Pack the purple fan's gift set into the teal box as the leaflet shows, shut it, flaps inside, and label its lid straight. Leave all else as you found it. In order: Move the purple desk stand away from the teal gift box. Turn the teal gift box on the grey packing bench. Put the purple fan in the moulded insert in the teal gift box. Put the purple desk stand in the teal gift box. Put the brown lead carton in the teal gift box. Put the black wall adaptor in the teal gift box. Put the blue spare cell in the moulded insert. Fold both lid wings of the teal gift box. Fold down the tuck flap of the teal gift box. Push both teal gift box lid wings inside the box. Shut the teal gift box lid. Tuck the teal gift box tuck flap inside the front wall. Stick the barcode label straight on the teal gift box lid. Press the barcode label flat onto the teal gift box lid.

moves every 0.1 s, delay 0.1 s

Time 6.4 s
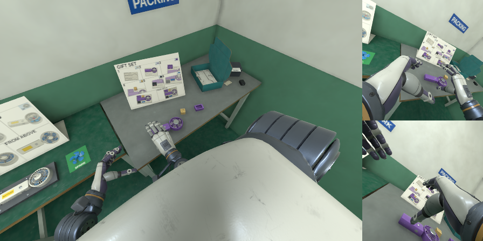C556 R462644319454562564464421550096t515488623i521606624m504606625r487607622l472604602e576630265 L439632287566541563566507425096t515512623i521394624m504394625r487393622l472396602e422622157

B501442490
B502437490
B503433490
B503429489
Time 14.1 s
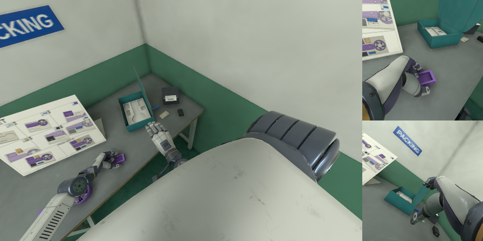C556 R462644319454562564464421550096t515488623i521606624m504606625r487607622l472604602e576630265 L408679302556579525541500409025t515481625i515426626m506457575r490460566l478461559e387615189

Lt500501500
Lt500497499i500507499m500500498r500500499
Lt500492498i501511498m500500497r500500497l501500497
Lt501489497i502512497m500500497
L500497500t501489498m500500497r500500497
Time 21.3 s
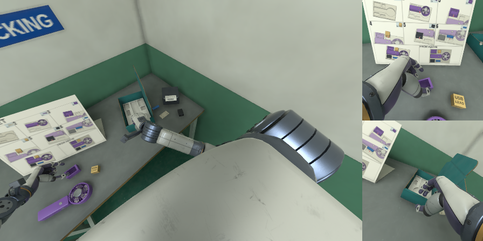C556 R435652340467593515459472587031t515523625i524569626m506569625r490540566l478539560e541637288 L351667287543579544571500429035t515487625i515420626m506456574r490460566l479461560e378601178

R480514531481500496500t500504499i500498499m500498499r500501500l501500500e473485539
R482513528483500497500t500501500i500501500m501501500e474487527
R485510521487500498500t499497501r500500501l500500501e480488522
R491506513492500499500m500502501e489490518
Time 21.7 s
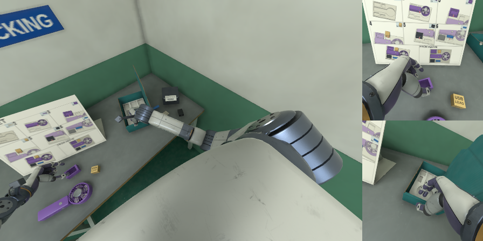C557 R428658350471595492458495591025t515527624i524567625m506567625r490541566l479539560e530632303 L351667287543579544571500429035t515487625i515420626m506456574r490460566l479461560e378601178

hold
R500500502499500500500
hold
hold
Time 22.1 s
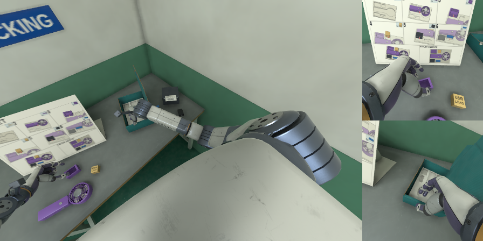C556 R426659352472595487458500591028t515525624i524568625m506569625r490540566l479539560e527629308 L350667287543579544571500429035t515487625i515420626m506456574r490460566l479461560e378601178

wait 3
R500509500t500504499i500498499m500498499
R500517500t502518495i499492498m500492497r500500498l500500498
R500522500t500505499i500499500m500498499r500500499l500500499
R500520500t502516495i499493498m500493497r500500498l500500498
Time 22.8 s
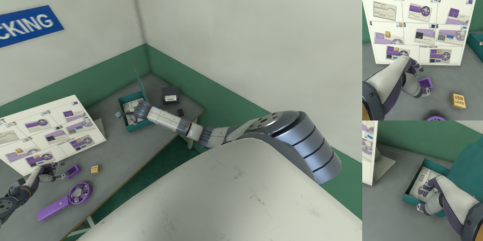C556 R426662353472595487458500591019t515531623i523565624m506566624r490540566l479539559e527629307 L350667287543579544571500429035t515487625i515420626m506456574r490460566l479461560e378601178

R500519500t499494503i501500501m500500502r500500501l500500501
R500517500t500504500i500497500m500497500r500500501l501500500
R501512501t499500500i500501500m500500501r500500499l501501499
R500505501t499495501i500501501m500501501r500500501l500500501
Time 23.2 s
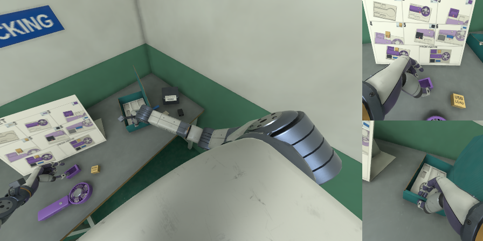C556 R426669353472595487458500591011t516536623i523562625m506562624r490540565l479539559e527630306 L350667287543579544571500429035t515487625i515420626m506456574r490460566l479461560e378601178

Rt499492502l500500501
R500500500t499492502
Rt500497501
Rt500505500i500495500m500495500
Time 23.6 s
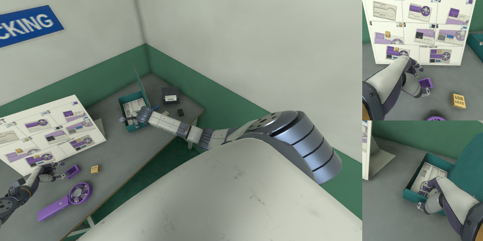C556 R426670353472595487458500591018t515530624i523563625m506563625r490540566l479539559e528630305 L351667287544579544571500429035t515487625i515420626m506456574r490460566l479461560e378601178

hold
Rt500506500i500494500m500495500
Rt500504500m500499500
Rt500504500i500500499m500501500
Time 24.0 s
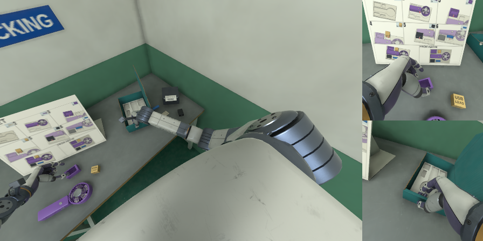C556 R426670353472595487458500591009t515535624i524559626m506559626r490540566l479539559e528630305 L351667287544579544571500429035t515487625i515420626m506456574r490460566l479461560e378601178

Rt501507498i499495498m500496498
Rt503523490i497486495m499487494r500500497l500500498
Rt505536480i496478491m499480490
R503500498500497500500t506539476i496477489m499480488r500500497l501500497
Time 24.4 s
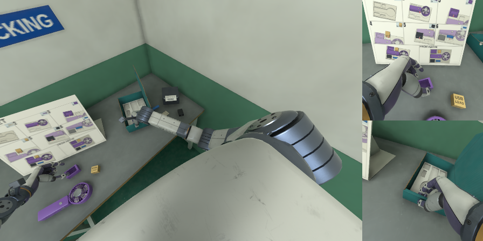C556 R426670353472595487458500591004t515538624i523557625m506557625r490540565l479539558e528630305 L351667287544579544571500429035t515487625i515420626m506456574r490460566l479461560e378601178

R508499493500492500500t507539477m500480489r500500497
R513499489500487500500r500500497l501501498
R516499486500484500500m500481489r500500497l501501498
R517500486500483500500t505539477r500500497l500500498
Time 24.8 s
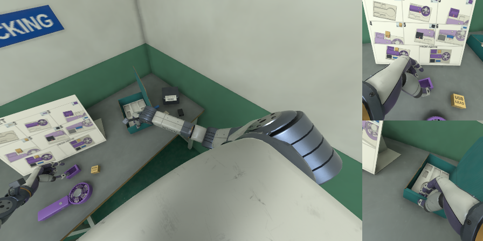C556 R430670349474595484447500585003t515538624i522557625m506556625r490540561l479540555e532630306 L351667287544579544571500429035t515487625i515420626m506456574r490460566l479461560e378601178

R517500486499483500500i497477489m499482490l500500498
R517500487499483500500r500501497l500500498
R518499488499483500500
R518499488500482500500m499483490l500501498
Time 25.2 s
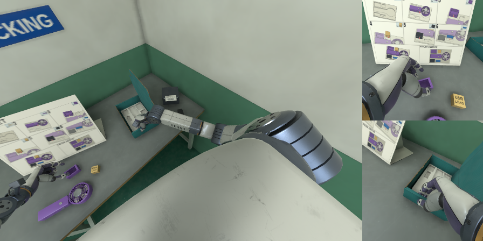C556 R436670344478595478430500571003t516538624i524557625m506555624r490540558l479540553e542628310 L351667287544579544571500429035t515487625i515420626m506456574r490460566l479461560e378601178

R519500488500482500500
R519500489500482500500i495478489r499501499
R519500490500482500500
R518499492499482500500
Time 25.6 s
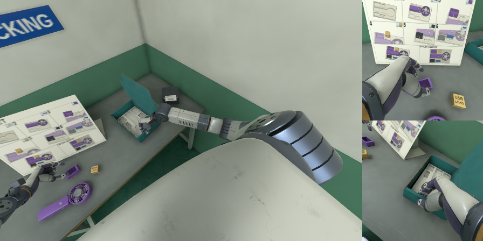C556 R444670339484595474415500552003t517538624i524557625m506555624r490541557l478541551e551624315 L350667287544579544571500429035t515487625i515420626m506456574r490460566l479461560e378601178

R516499493499482500500t502540476r500502499l500501500
R515499495500483500500
R514500495500483500500
R514500496500482500500
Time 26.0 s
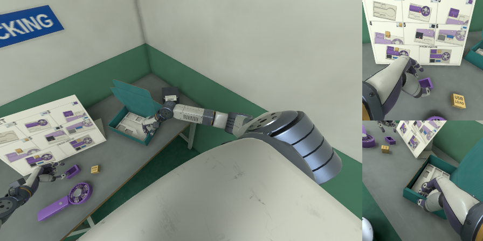C556 R450670336490595471405500531003t516538624i525556625m507555624r490543556l478542551e556619319 L351667287544579544571500429035t515487625i515420626m506456574r490460566l479461560e378601178

R512500498499482500500
R511500499499482500500
R509500501500482500500
R508500501500482500500
